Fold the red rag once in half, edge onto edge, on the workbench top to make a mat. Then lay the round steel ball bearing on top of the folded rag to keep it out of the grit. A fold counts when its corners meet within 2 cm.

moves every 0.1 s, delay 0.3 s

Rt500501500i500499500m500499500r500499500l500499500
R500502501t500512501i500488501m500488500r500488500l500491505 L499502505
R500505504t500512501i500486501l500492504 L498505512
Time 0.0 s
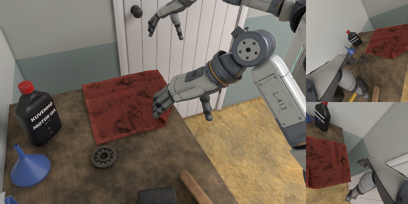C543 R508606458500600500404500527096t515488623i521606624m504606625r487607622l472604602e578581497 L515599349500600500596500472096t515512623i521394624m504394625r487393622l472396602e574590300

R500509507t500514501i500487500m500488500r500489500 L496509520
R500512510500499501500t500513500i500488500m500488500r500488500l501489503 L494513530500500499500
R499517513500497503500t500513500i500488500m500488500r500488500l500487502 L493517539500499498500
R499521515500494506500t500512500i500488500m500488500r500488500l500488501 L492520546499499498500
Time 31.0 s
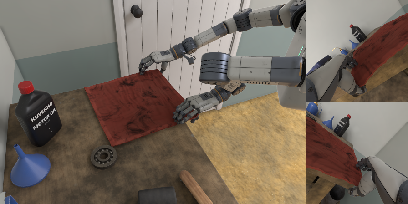C543 R493665475451586487417449478072t515503624i521590626m504590625r488590622l473592608e597610503 L528666405457588479583548527072t515497624i521410625m504410626r488410622l472408608e539592382

Rt500508500i500494500m500493500r500494500l500494501 L499499500t500492500i500507500m500507500r500507500l501509502
R502499501t500512500i500490500m500488500r500489500l500489501 L499498500499500500500t500487500i500512500m500512500r500512500l501517501e499502496
R502498501t500512500i500489500m500488500r500489500l500487500 L499497499t500488500i500512500m500512500r500512500l500515501
R502497501t500511500i500489500m500488500r500488500l500489500 L499497499t500489500i500512500m500512500r500512500l500511500
R502497500t500510500i500488500m500488500r500488500l500490500 L499497500t500490500i500512500m500512500r500512500l500505500
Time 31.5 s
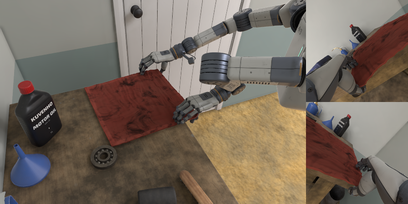C543 R493665475451586487417449478063t515508624i521586626m504586625r488587622l473587609e597610503 L527665405457587479583548527063t515493624i521414625m504414626r488414622l472413609e538592382

R502497500t500509500i500494500m500495500r500494500l500495500 L500497500t500491500i500505500m500506500r500505500l500505500
R501497500t500497500i500494500m500496500r500495500l500496500 L501498499t500497500i500506500m500505499r500504500
R501496500t501503499i500497499m500500499r500495500l500496500 L501498499t500497500
R502496500t501505499i500497499 L500497500t500493498i500506499m500504499r500507500l500505500e500496502
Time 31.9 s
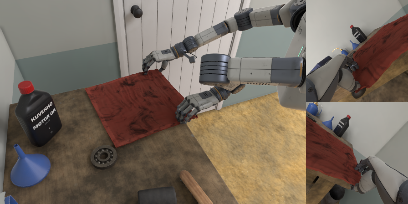C543 R495664476451586487417449478035t515521625i521571626m504570625r488571622l473572609e598610504 L527664405456587478583548527035t515478624i521429626m504429626r488430622l473428609e538592381

R503496501500500499500t501510499i500495499m500497500r500500499l500500499 L500497500t501483495i500510497m501506498r500506500l500506500e501496504
R503496501t500508498m500496500r500496500l500496500 L501497501t501482495i500510497m501507498r500505500e500495503
R502496500t500507499i500496500m500496500 L502497501t501491498i500505499m500504499r500503500l500503500e500495503
R502496500t499498501i500503501m500501501r500502500l500502500 L502497500t500501501i500501501m500502501r500503500l500503500e501496504
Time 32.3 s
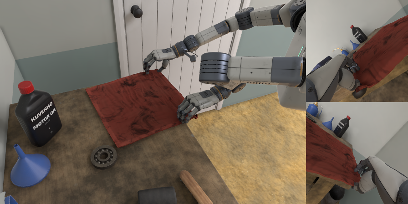C543 R495662476451586487417449478029t515524624i521567625m504569625r488566622l473568609e599609504 L527663405457587478583548527022t516471623i521434625m504433625r488435622l472433609e538591381

R501495501m500502501 L502497500t499504502i500500501r500503500
R501496500t500496501 L502497501t499504502r500503500l500503500
R501498500t500499500 L502497501t499503501m500501500r500503500l500503500
R500499500 Lt500502501
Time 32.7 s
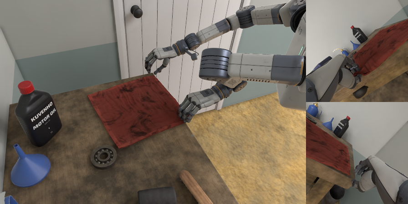C543 R496660476451586487416450478022t515528624i521565625m504566625r488566622l472568609e600608506 L528661405457587478583548527009t516463622i521439624m504438624r488439622l472438609e538589382

Lt500502500r500502500
L500500500
Lt500502500l501501500e501498503
Li500499501
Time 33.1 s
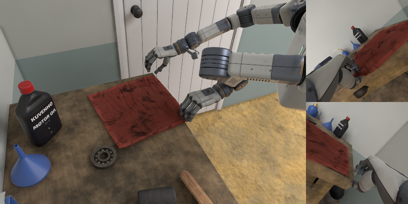C543 R496659476451586487416450478026t515526624i521567626m504567626r487568622l472570609e601607506 L529660405457587478583548527013t516467623i521439625m504439625r488443622l472441609e538588382

Lt500501501
hold
hold
R503499498t500498500i500502500m500502500r500502500l500502500 L502499501
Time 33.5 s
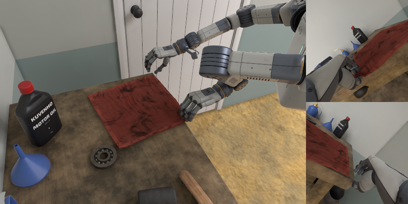C543 R496659476451587487416450478026t515526624i521567626m504567626r487568622l472570609e600607506 L529660405457587478583548527016t515469624i521438626m504439625r488444622l473442609e538588383

R505499495500499501500t500486500i500514500m500513500r500513500l500512500 L503497501501500500500t500503500i500498500m500498501r499497500l499497501e502497505
R508498491t500487500m500513500r500511500l501511500 L506495502t500511500i500489500m500489501r499488501l498486501e502492508
R511497488500500500500r500509500 L507494503t500517500i500482500m500483501r500477500l499480500e503493509
R512496488l500504500 L508494503t500516500i500483500m500487500l501481499e503493509
R511496488 L508494502m500489500r501490499l501487499e504493510
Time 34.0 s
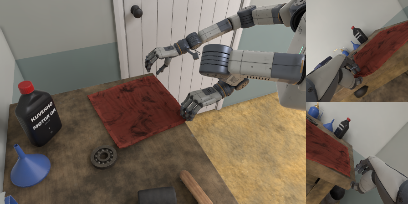C543 R498659475451586487417449477034t515522624i521572626m504571626r487572622l472574609e602608506 L529660405456587478583548527017t515470624i521438626m504439625r488443622l473441610e538587384

R509498491 L506496501r500494499l501493499e503493508
R506498494 L504497501
R503499497 Lr500497500
hold
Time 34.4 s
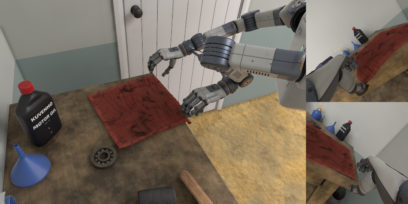C543 R503657469451586487417449477053t515513624i521581626m504580626r487581622l473583609e607613506 L533657406456587479583548527054t515488624i521418626m504420626r488421622l472417610e540584388

L500500500
hold
hold
hold
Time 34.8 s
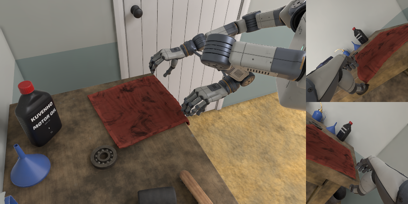C543 R504657468451586487417449477053t515513624i521581626m504581626r487581622l472583609e608613506 L534656406456587479583548527057t515489624i521418626m504418626r488417622l473415609e540583389

hold
R500501499 L501502500
R499504498 L503504501
R498508497 L503507500
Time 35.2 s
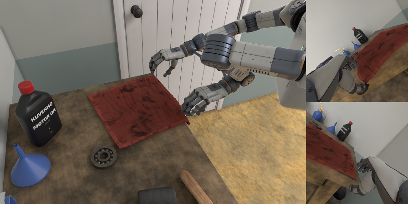C543 R504657468451586487417449477053t515513624i521581626m504581626r487581622l472583609e608613506 L534656406457587478583548527057t515489624i521418626m504418626r488417622l473415609e540583389

R497510497 L501510499
R496511498 L499511499
R496510499 L498510499
R496510499 L497509499
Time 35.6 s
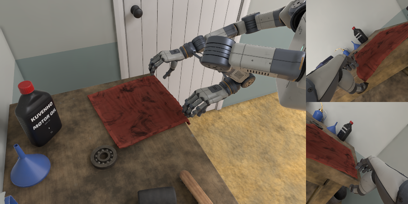C543 R504659467451586487417449477053t515513624i521581626m504581626r487581622l472583609e608615505 L535658406457587478583548527057t515489624i521418626m504418626r488417622l473415609e541585390

R496508499 L497507499
R497506499 L498505499
R498504500 L499503499
R499504499 L499502499
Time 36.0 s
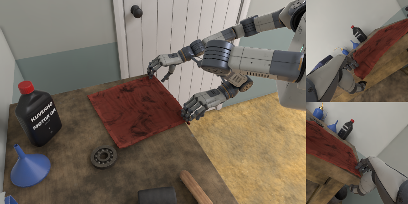C543 R502664467451586487417449477053t515513624i521581626m504581626r487581622l472583609e606617502 L534663406457587478583548527057t515489624i521418626m504418626r488417622l473415609e541588390

R499504499 L498502499
R499504500 L498503499
R499504500m501500500 L499503499
L499502500
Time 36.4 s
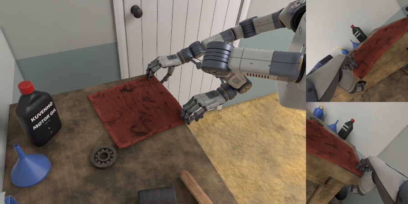C543 R501665466451586487417449477053t515513624i521581626m504581626r487581622l472583609e605618501 L533664406457587479583548527057t515489624i521418626m504418626r488417622l473415609e541589389

L499501500m500500499
hold
hold
Ri500499499 Li500501499
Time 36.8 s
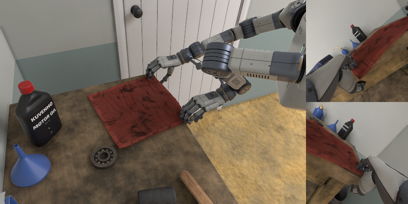C543 R500665466450586487417449477054t515513624i521581626m504582625r487581622l472583609e605619501 L533665405456587478583548527057t515489624i521417626m504417625r488417622l473415609e541589389

L499502500
Rm500499500 L498503499e499505496
L498503499i501501500e498509492
Ri500498501m499498500 L498504499m499501501e498507493
R499501500500500500500 L500500500500500500500e500498501
Li500501501
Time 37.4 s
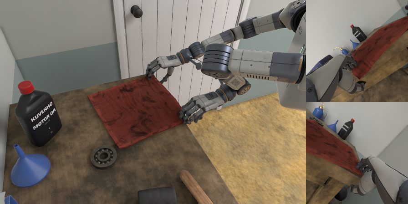C543 R500665466450586487417449477054t515513624i521581625m504582625r487581622l472583609e605619501 L532665405456587478583549527057t515489624i521418625m504417625r488417622l473415609e541590389

hold
Lm500501500
Rm500499500
hold
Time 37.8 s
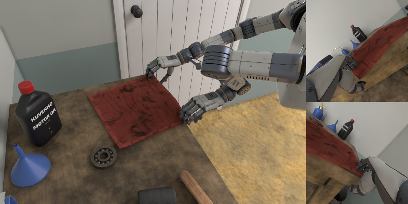C543 R500665466450585487418448477053t515513624i521580626m504581625r487581622l472583609e605619501 L532665405456587478583549527057t515489624i521418625m503417626r488417622l473415609e541591388

Rt500503500i500497500m500497500r500498500l500497500 Lm501501500
R503501502t500505500i500495500m500495500r500495500l500495500 L500502500500500499500
R507500503t500505500i500495500r500495500l500495500 L499503500
R509500504t500504500i500495500m500495500r500495500l500495500 Lm500502499
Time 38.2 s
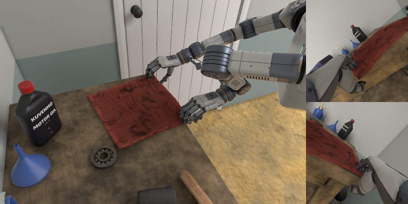C543 R500665466450585487418448477052t515513624i521580626m504581625r487581622l472583609e605619501 L532665405456587478583549527057t515489624i521418626m503417626r488417622l473415609e541591388

R507501503t500504500i500494500m500495500r500495500l500495500 L497502499
R505501502t500504500i500494500m500495500r500495500l500495500 L495501498
R505500503t500504500i500493500m500495500r500495500l500495500 L494501498
R505500503t500504500i500493500m500494500r500495500l500495500 L494501498
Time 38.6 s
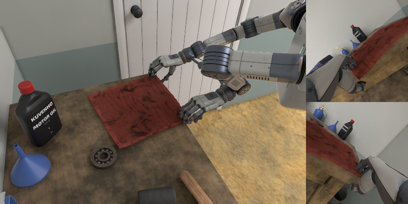C543 R503664467450585487418448477043t515518624i521576626m504576625r487575622l472576609e607619502 L532665405456587478583549527057t515489624i521417625m504418625r488417622l473415609e541591388

R505501503t500504500i500492499m500494500r500495500l500495500 L493500498i500501500m500500501
R504501502t500504500i500491499m500494499r500495500l500495500 L492500497
R502501502t500504500i500492499m500494499r500495500l500495500 L492499497
R500501501t500504500i500493500m500494500r500495500l500495500 L493499497m500499500
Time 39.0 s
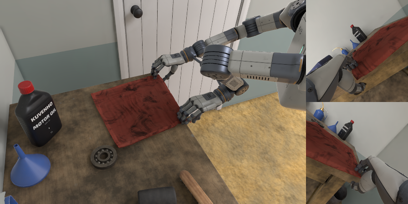C543 R505664468450585487418448477033t515523624i521570626m504571626r487568622l472570609e609618503 L530665404456587478583549527056t515489624i521418625m504419625r488417622l473415609e540590387

R499501500t500504500i500493499m500495500r500494500l500495500 L494500498
R498501500t500504500i500492499m500495500r500494500l500495500 L495500498
R498502500t500505500i500492499m500494500r500494500l500495500 L495499499
R498502500t500505500m500494500r500494500l501495500
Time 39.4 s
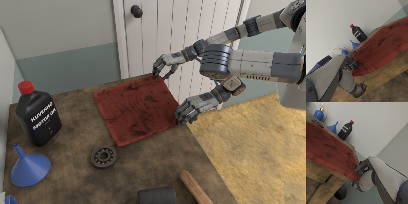C543 R505663468450585487418448477023t515527624i521565626m504566625r487563622l472564609e610618504 L527665403456587478583548527056t515489624i521418625m504418625r488417622l473415609e539588385

R497502500t500505500i500492499m500494499r500494500l501495500 L498501500
Rt500505500i500493499m500494499r500494500l500495500 L499501500i500499500
R499503500t500505500i500493500m500494500r500494500l500495500
Rt500505500i499497500m500495500l500495500 L500501500
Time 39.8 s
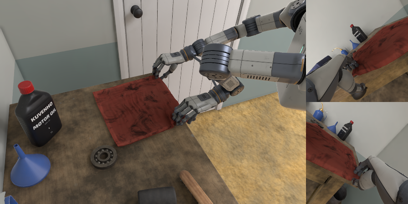C543 R504662468450585486418448477011t515534624i521559626m504560626r487554622l472557609e609617503 L525665403456587478583548527056t515489624i521419625m504418625r488417622l473415609e538587384

Rt500505500i499499499m500494500l500496500
R500504501t500507500i500500499m500493499 L499501500
R500503501t500508499i500500499m501498499 L499501500
R500502501t501507498i500493498m501496498 L499502500
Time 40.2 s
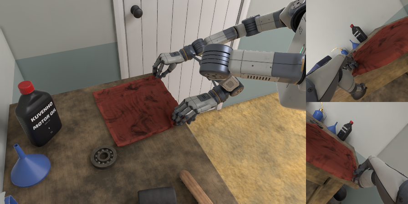C543 R503662468449585486418448477002t515537625i521554627m504556626r487547622l472551609e608617503 L525665403456587478583548527057t515489624i521418625m504418625r488417622l473415609e538587384

R500500501t502516494i499488496m501493497
R499499500t503526489i498483493m500490496
R499498500t504530486i498482492m500491495
R499498500
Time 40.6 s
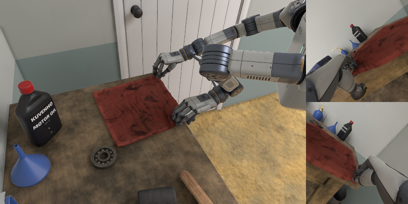C543 R503661468450585487418448477000t515539626i521553626m504554626r487547622l472549609e608617503 L525665403456587478583548527057t515489624i521418625m504418625r488417622l473415609e538588384

R499498500t506528487i501480492m501495497
Rt505523489
Li500501500
Ri497485493 Lt500497500i500503500m500503500r500502500l500503500
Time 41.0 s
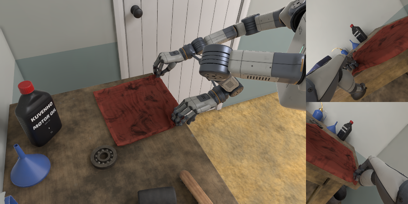C543 R503661468450586487417449477000t513545623i520550625m503549624r487547622l472549609e608616504 L525665403456587478583549527057t515489624i521417625m504417625r488417622l473415609e538588384

L502501501t500495500i500505500m500505500r500505500l500506500
L506500502t500495500m500505500r500505500
Rt505523489 L508500503t500496500i500505500m500505500r500505500l500506500
L507500502t500496500i500505500m500505500r500505500l500506500
L505500502t500496500i500505500m500505500r500505500l500506500
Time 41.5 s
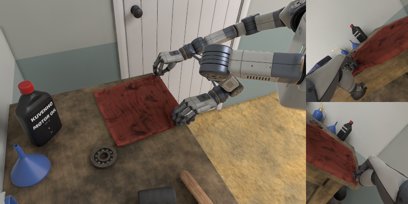C543 R503660468450586487417449477000t513545623i521548625m504550624r487547622l472549609e608616504 L525665403456587478583549527053t515487624i521418625m504419625r488419622l472419609e538588384

L505500502t500496500i500505500m500505500r500505500l500505500
L505500502t500496500i500505500m500506500r500505500l500505500
L505500502t500496500i500506500m500506500r500505500l500505500
L504502501t499496500i500506500m500506500r500505500l500505500
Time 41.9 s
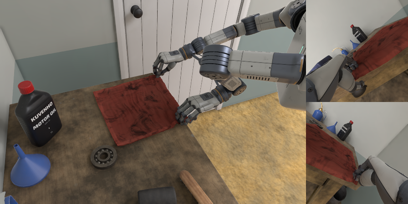C543 R503660468450586487417449477000t513546623i521549625m504550624r487547622l472549609e608616504 L528665404456587478583549527044t515482624i521422626m504423626r488426622l472426609e539589385

Lt499496500i500506500m500507499r500505500l500505500
Lt500496500i500507499m500502499r500505500l500505500
L500502500t500495500i500508499r500505500l500505500
L499502500t500495500i500503499r500505500l500505500
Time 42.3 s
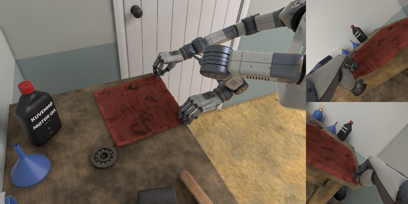C543 R503660468450586487417449477000t513546623i521549625m504550624r487547622l472549609e608616504 L530664404456587478583549527035t515477624i521426626m504427626r488432622l472433609e539589386

L498501499t500495500r500505500l500505500
L498501499t500496500r500505500l500505500
L497500499t500495500i500501500r500505500l501505500
L496500499t500495500r500505500l501505500
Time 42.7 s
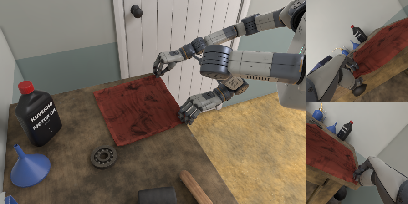C543 R503660468450586487417449477000t513546623i521549625m504550624r487547622l472549609e608616504 L529664404456587478583549527028t515471624i521429626m504428625r488439622l472439609e539589386

L496500499t500495500i500499500r500506500l500505500
L497500499t500494500r500506500l500505500
Lt500493499r500506499
L499501499t500492497i500504499m500502499r500488499l499488501
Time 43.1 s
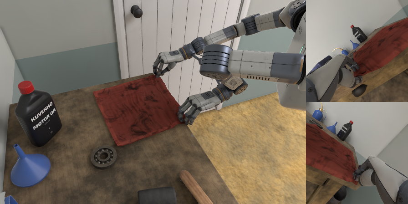C543 R503660468450586487417449477000t513546623i521549625m504550624r487547622l472549609e608616504 L528664404456587478583548527023t515467625i521430625m504429625r488445622l473446609e539588385

Lt501482493i500510498m500506499l500483500
L498499499t503475489i500514497m500508498
L498498499
L497498498
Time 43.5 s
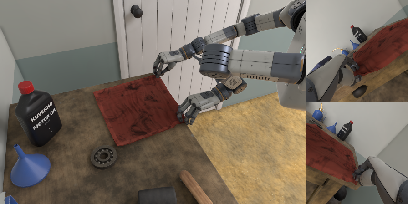C543 R503660468450586487417448477000t513546623i521549625m504550624r487547622l472549609e608616504 L528663404457587478583548527018t515463625i521430625m504429625r487446622l472447610e539588385

L498497499i499510497r500501500l500501500
L498496499
L498496499i499509498
Lt502490496i500506499m500501500
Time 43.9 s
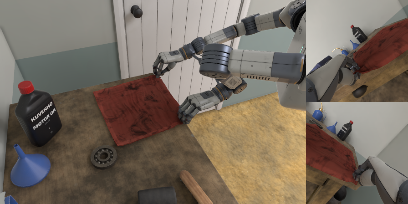C543 R503660468450586487417449477000t513546623i521549625m504550624r487547622l472549609e608616504 L528663404456587479583548527004t516454622i521435624m504434624r487435621l472433609e539587384

Lt501494497i500504499
L500500500t501492497i500505499
Li499506499
Lt501490496i499507499
